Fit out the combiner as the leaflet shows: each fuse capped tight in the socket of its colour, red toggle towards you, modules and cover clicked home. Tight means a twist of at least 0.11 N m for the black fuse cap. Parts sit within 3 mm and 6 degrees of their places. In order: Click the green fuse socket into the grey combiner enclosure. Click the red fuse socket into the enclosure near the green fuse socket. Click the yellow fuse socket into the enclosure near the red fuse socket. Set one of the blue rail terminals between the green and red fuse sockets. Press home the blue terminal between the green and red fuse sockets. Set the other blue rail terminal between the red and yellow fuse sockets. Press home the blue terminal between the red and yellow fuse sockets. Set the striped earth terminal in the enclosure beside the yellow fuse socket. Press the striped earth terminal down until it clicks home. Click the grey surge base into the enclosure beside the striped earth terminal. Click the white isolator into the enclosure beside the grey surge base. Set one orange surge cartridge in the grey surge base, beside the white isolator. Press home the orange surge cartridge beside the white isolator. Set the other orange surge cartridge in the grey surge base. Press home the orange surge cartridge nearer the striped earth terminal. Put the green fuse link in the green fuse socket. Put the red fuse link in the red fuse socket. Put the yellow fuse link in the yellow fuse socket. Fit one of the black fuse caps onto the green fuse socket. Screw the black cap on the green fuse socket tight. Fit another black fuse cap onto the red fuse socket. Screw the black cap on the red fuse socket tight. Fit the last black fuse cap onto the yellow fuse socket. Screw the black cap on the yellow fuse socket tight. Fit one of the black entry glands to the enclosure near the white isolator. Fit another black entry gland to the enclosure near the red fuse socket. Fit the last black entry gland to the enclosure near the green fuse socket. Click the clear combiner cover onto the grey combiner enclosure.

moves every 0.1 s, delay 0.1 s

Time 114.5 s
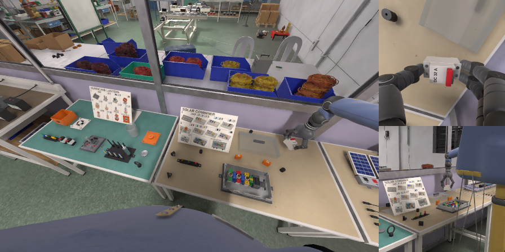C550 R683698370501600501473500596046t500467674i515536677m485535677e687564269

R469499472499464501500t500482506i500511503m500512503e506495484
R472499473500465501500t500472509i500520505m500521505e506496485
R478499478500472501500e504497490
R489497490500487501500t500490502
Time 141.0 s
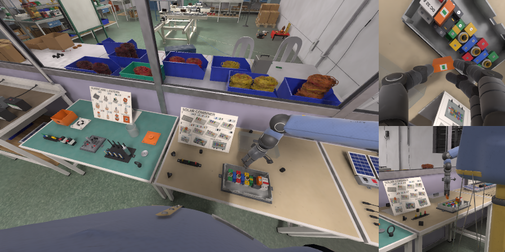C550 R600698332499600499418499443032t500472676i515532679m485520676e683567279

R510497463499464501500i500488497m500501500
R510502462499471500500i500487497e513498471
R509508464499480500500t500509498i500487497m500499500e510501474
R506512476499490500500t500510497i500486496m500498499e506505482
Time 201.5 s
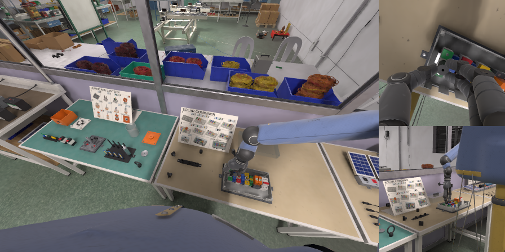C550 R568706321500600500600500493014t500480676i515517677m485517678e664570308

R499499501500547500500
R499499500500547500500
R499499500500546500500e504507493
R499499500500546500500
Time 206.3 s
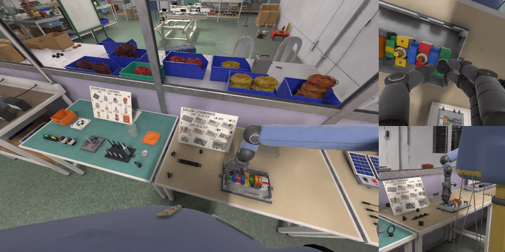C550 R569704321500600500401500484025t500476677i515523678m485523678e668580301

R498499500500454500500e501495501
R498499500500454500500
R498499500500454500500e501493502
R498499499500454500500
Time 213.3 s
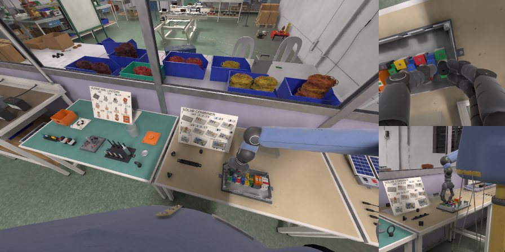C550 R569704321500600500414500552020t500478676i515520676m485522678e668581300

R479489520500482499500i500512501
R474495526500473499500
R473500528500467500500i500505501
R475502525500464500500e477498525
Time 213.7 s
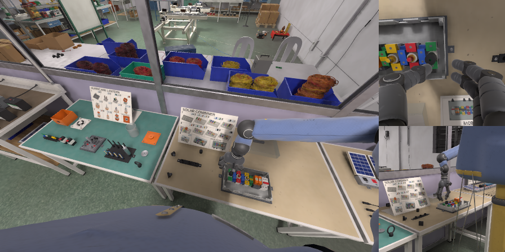C550 R560701330500600500402500522043t500467676i515531677m485532678e658579312

R477502523500463500500t500499500e478497523
R478502521500464500500e479496521
R479502521501464500500e480496519
R480501521501463500500e481497517
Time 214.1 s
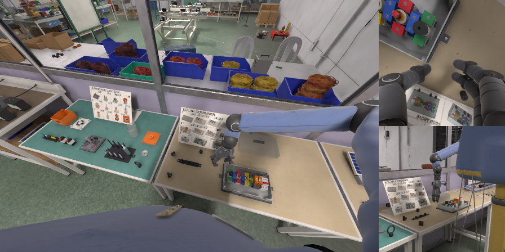C550 R551703340500600499406500467045t500466676i515533678m485533678e647577323

R480501520500463500500e481495517
R480502520500464500500e480494517
R479502520500464500500e479494517
R479501521501463500500
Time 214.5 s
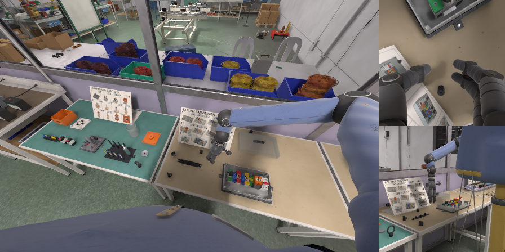C550 R542704349500600499438500421045t500466676i515533678m485533678e637575331

R478501522501463500500
R477502523500464500500
R476502524500464500500e473494517
R476502525500467500500e472492517
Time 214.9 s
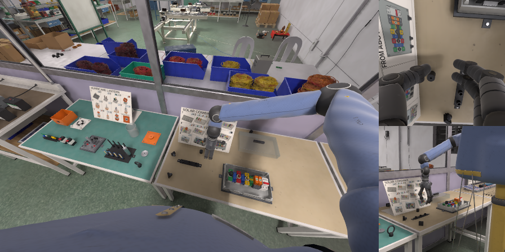C550 R533705359501600499490500401045t500466676i515533678m485533678e625572339

R476502524501472501500e473492515
R481501518501481501500e481495510
R488500511501489500500e489501505
R494499504e495502502
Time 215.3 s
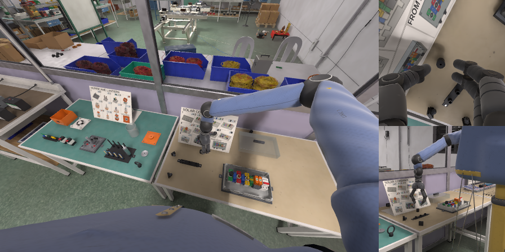C550 R524706368500600500526500404045t500466676i515533678m485533678e616570344

R498499500500499500500
hold
hold
hold
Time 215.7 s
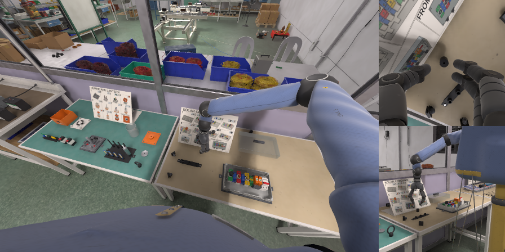C550 R523707369500600500529500404045t500466676i515533678m485533678e615570345

hold
R499505499
R499512498t500504500i500495500m500496500
R499520496m500495500
R499525496501500500500t500504500i500495500
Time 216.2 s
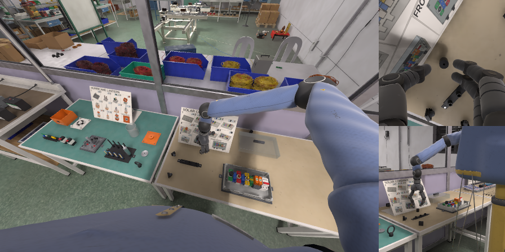C550 R523712369500600500529500404039t500468676i515530678m485530678e614574344

R499522497t500501500i500499500m500499500
R499515499t500504499i500496499m500497499
R499507500t500501500i500499500m500499500
Rt500504499i500496499m500496499
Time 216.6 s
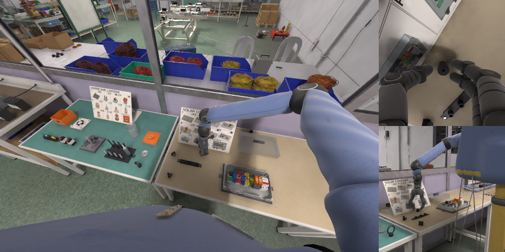C550 R523720368500600500529500404033t500471676i515527678m485527677e613579344

Rt500500501i500501501m500500501
Rt500502500i500498500m500499500
Rt500501501i500498501m500498501
Rt500510500i500489500m500489500
Rt500511500i500489500m500488500
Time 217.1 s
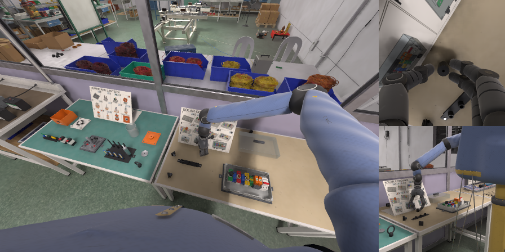C550 R523720368500600500529500404026t500475677i515523679m485524678e614579344

Rt500502499i500497499m500498499
Rt500504498i500496498m500497498
Rt500508496i500495497m500494497
Rt500509497i500493498
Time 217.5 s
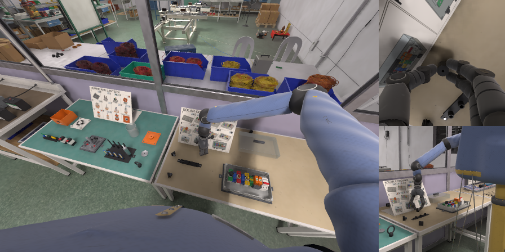C550 R523720368500600501529500404016t500480675i515517677m485519677e614579344

Rm500493498
Rt500504499i500497499m500496499
hold
hold
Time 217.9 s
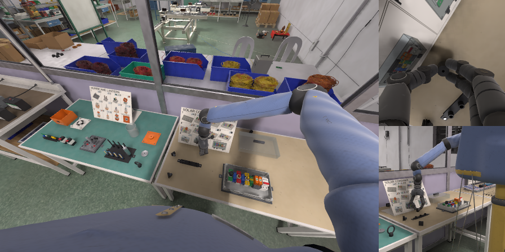C550 R523720368500600501529500404015t500480676i515517677m485519678e614579344

R499493499m500495499
R500486498500499500500
R505477493500497500500
R513472487500493500500
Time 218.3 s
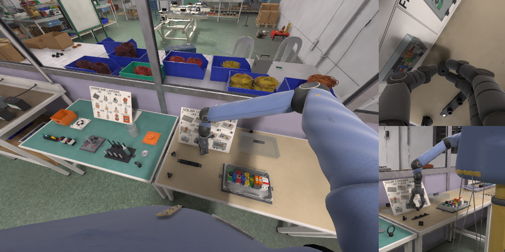C550 R524714367500600501531501405015t500480676i515517677m485519678e616575343

R523476478499483500500e526476491
R531484470499473500500t500506498i500495499m500494498e529475488
R533488470499468500500t500507498
R531489472499466500500t500508497i500494498m500493497
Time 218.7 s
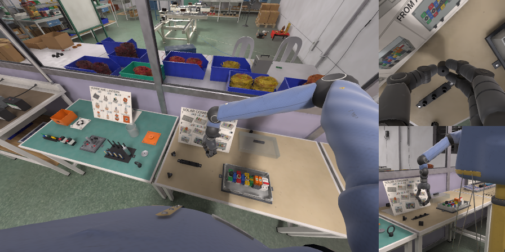C550 R537706356500600501563501422015t500480676i515516677m485519678e628564339

R528490473498466500500
R527490475498466499500m500493498
R526490476499466499500
R525490476499466499500
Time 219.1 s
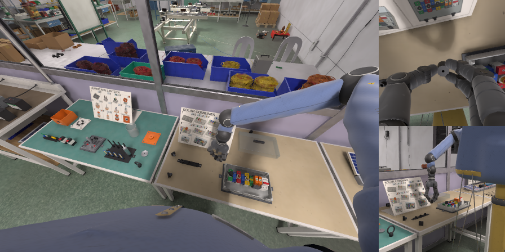C550 R550702345501600499593499464014t500481676i515516677m485519678e639557332

R526491475499466499500e526491482
R526490475499467499500
R528490473499467499500
R529489473499466499500e540511464
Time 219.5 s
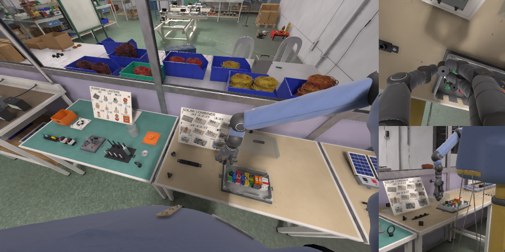C550 R562699334502600499599498515014t500481676i515516677m485519678e649551324

R532489471499467499500
R535492468500470499500e540503459
R530497471500478500500e539510456
R525505474499487500500e533519458
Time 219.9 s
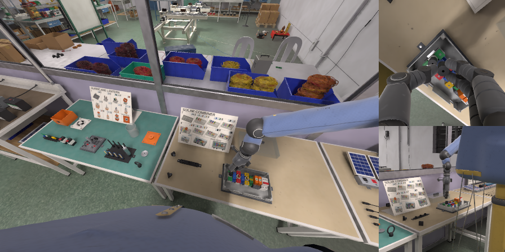C550 R576695322502600500583498556014t500481676i515516677m485519678e667556306

R516510484499494499500e519516475
R506510495t500506499i500495499e507511490
R500507499t500505499i500497499m500495498e502506497
hold
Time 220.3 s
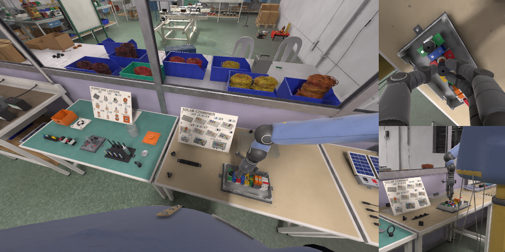C550 R581700318503600500580498560015t500480676i515516678m485518678e671561300

hold
hold
R498501499499500501500
R497505500498500502500
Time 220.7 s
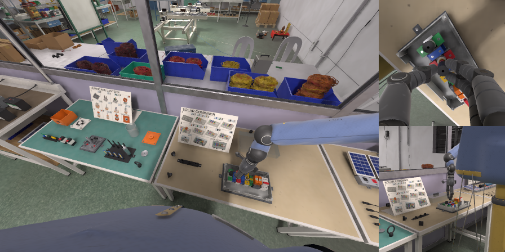C550 R581700318503600499580499560015t500480676i515516678m485519678e671561300

R498507500
R499508500
R499508500
R499506499
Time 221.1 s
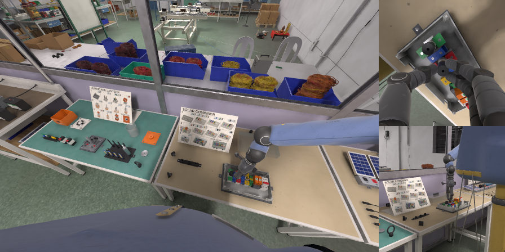C550 R581704318501600498580500560015t500480676i515516678m485519678e671564300

R499503499
hold
hold
R498500499
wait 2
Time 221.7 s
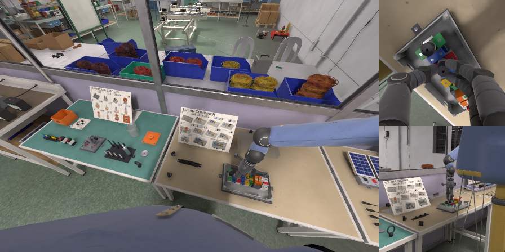C550 R581705318501600498580500560015t500480676i515516677m485519678e671565300

R499500500501511500500t500507497i500495498m500493498
R499500500502524501500t500508497i500494498
R499499500502535501500e506504489
R499499500501543500500
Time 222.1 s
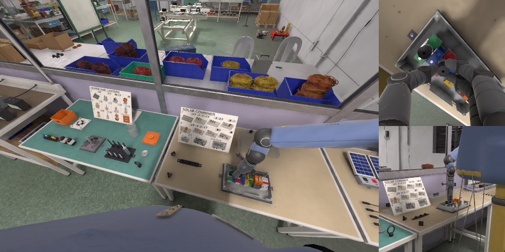C550 R581705318500600500595500532014t500481676i515516677m485519678e673566297

R499500501500546499500
R499500501500547500500e504505493
R500499500500547500500
R500499500500548499500
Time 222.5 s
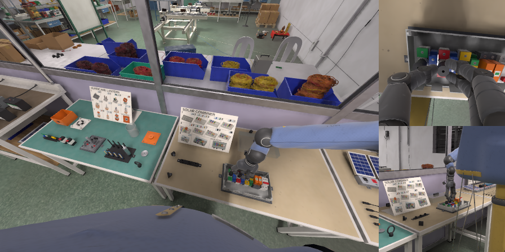C550 R581705318500600499592500462014t500481676i515516677m485519678e674568296

R500500500500548499500
R500499500501548500500e504506491
R500499499501548499500
R500500499500548499500
